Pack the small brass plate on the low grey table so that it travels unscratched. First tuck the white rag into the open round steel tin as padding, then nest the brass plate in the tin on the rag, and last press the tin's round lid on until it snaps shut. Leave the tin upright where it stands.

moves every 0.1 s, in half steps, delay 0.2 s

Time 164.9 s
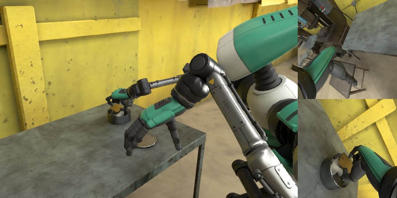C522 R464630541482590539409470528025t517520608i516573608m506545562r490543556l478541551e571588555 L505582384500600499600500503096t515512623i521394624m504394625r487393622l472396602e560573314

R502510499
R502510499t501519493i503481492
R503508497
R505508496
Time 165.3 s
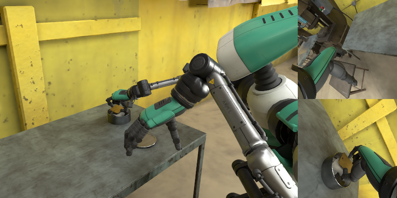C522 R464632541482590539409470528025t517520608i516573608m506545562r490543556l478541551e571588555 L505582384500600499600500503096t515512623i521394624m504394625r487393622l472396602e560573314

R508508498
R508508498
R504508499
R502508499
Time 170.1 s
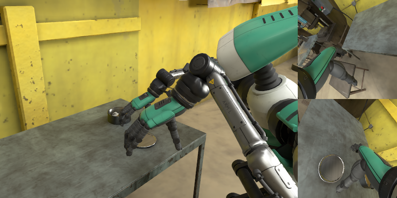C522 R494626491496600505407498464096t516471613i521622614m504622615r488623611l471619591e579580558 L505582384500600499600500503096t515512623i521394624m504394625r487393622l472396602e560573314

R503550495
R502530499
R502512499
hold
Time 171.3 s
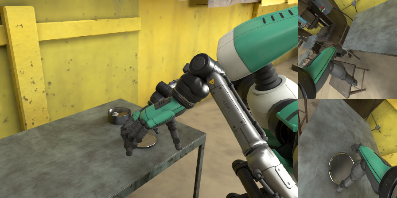C522 R496638488498600503409499459096t516471613i521622614m504622615r488623611l471619591e579584558 L505582384500600499600501503096t515512623i521394624m504394625r487393622l472396602e560573314

R503500501
R504504501
R505508503
R505510503
R505510503
R505510503
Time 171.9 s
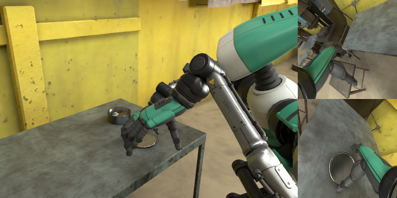C522 R497639488498600503409499459096t516471613i521622614m504622615r488623611l471619591e579583558 L505582384500600499600501503096t515512623i521394624m504394625r487393622l472396602e560573314

R505510503
R503510501
R500510500
R500510500
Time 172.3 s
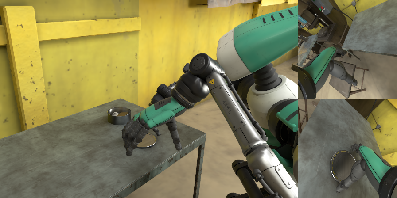C522 R498641489498600503409499459096t516471613i521622614m504622615r488623611l471619591e580583558 L505582384500600499600501503096t515512623i521394624m504394625r487393622l472396602e560573314

R502510499
R502510499
R500512500
R500512500
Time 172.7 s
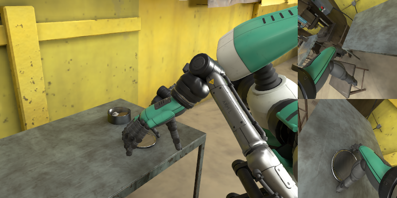C522 R498643489498600503409499459096t516471613i521622614m504622615r488623611l471619591e580584558 L505582384500600499600500503096t515512623i521394624m504394625r487393622l472396602e560573314

R500498500t499501500
hold
hold
hold
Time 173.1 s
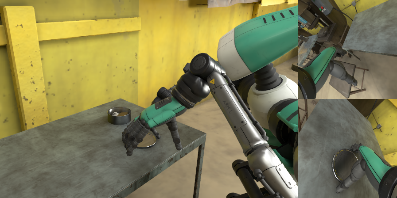C522 R498644489498600503409499459096t515471613i521622614m504623614r488623611l471619591e580584558 L506582384499600499600501503096t515512623i521394624m504394625r487393622l472396602e560573314

hold
Rt501500500
Rt501503502i500495503m500498502r500497502l500498502
Rt501507505i500493505m500492506r500491506l500493506
Rt501511507m500489508r500489507l500490508
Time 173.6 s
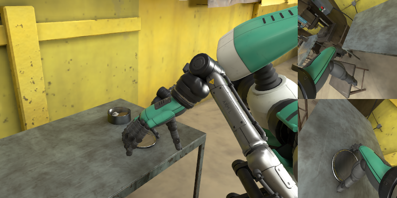C522 R497644489498600503409499459096t514472613i521622614m504622615r488623611l471619591e580584558 L505582384500600499600501503096t515512623i521394624m504394625r487393622l472396602e560573314

Ri500494504m500494504r500495503l500496503
R503506501i500494503m500492504r500496503l501497503
Rt500503501i500497501m500495501r500496503l501497503
Rt500502499i500495501m500494501
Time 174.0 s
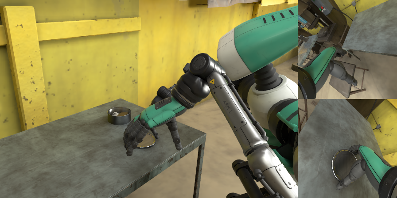C522 R497643488497600503409498459096t515477618i521615619m504619620r488614617l471611597e580584558 L506582384499600499600501503096t515512623i521394624m504394625r487393622l472396602e560573314

Rt500508502i500494502m500493501l500497502
Rt500509503
R503506501t500511504i500493503m500492503r500497501l500498501
R503504501r500496501l500498501
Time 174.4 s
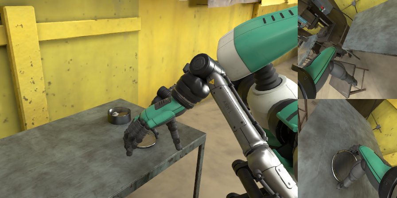C522 R497643488497600503409498459096t515478617i521612620m504617619r488610620l472607601e580584558 L505582384500600499600501503096t515512623i521394624m504394625r487393622l472396602e560573314

R500504500t500510503i500492504m500493503l500498501
R500504500t500510503i500490504m500493503l500498501
hold
R503502501
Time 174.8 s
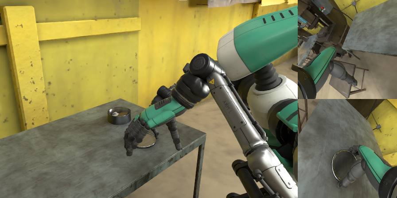C522 R497643488497600503409499459096t516481619i521613620m504614621r487610620l472604602e580584558 L505582384499600499600501503096t515512623i521394624m504394625r487393622l472396602e560573314

R503500501t498508502m501494502r501495501
hold
R500496500
R500492500
R500480500t496508502i499489504
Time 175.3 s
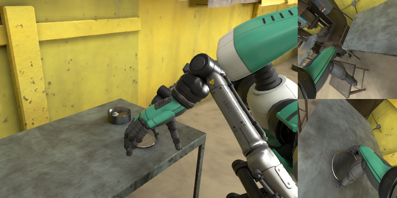C522 R498642489497600503409499459096t516481619i521613620m504614622r487610620l472603602e580583558 L505582384500600499600500503096t515512623i521394624m504394625r487393622l472396602e560573314

R500472500
R500478500
Rt497507501i499491503m501496501
Ri499492503
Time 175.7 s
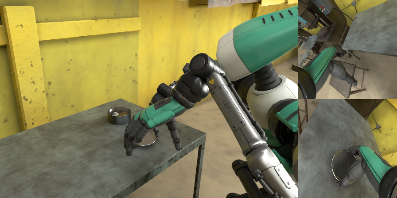C522 R498639489498600503409499459096t515481619i521612621m504614622r488610620l472603602e580583558 L505582384499600499600501503096t515512623i521394624m504394625r487393622l472396602e560573314

Rt498506501i499493503
Rt498508502i499491503m500496501
R502508499
R500516500
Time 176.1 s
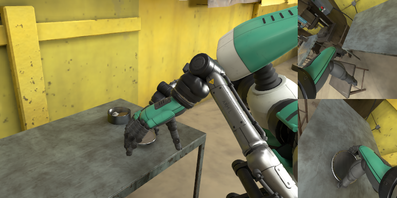C522 R498638489498600503409499459096t515481619i521613621m504614622r488610620l472603602e580582558 L505582384500600499600501503096t515512623i521394624m504394625r487393622l472396602e560573314

R500520500t498509502r501494502
R500518500t500507503i499493503m500497501r501496501l500499501
Rt499502501i500498501m500499500r500499500l500500501
Rt500500499i500501500m500501500r500501500l500501500
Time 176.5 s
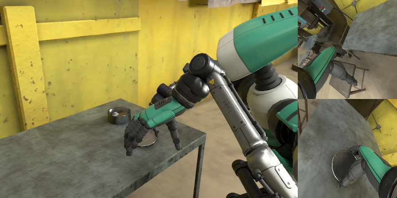C522 R498641489498600503409499459096t515481619i521612621m504614622r488610620l472603602e580583558 L505582384500600499600501503096t515512623i521394624m504394625r487393622l472396602e560573314

Rt500499499i500501499m500502499r500502499l500502498
Rt499498499i500501499m500502499r500502499l500503498
Rt502497499i500502498m500502498r500502498l500505497
Rt499495497i500507495m500506495r500507495l500509493
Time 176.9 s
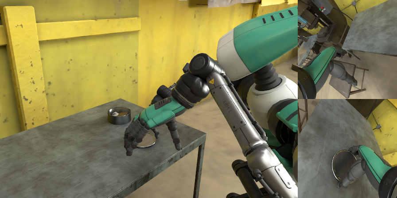C522 R498642489498600503409499459096t515479618i521614620m504615621r488612619l472604603e580583558 L505582384500600499600501503096t515512623i521394624m504394625r487393622l472396602e560573314

Rt500494496i500508494m500507494r500508494l500509493
Rt498496497m500505496r500508494l500507495
Rt500498498i500502498l498509492
hold
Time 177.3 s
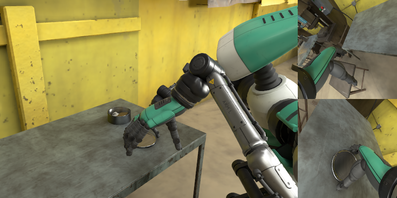C522 R498642489498600503409499459096t515474615i521620616m504621617r488618615l473609599e580583558 L505582384500600499600501503096t515512623i521394624m504394625r487393622l472396602e560573314

R500490500
R500480500l500502498
R502474499
R502476499
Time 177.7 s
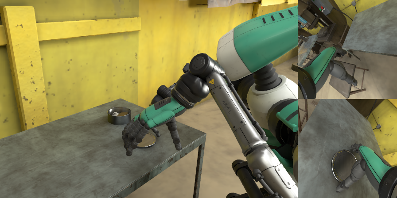C522 R498642489498600503409499459096t515472614i521622614m504622615r487622611l471618591e580583558 L505582384500600499600500503096t515512623i521394624m504394625r487393622l472396602e560573314

hold
R500494500
hold
hold
